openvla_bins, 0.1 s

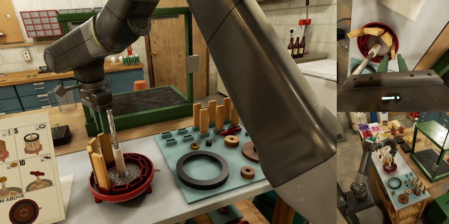R -202 49 624, 7 91 40, -71 -24 66, 26. Base. Camera 471, -7 -91 -41

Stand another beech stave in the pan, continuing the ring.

140 118 131 128 131 129 60 128 128 128
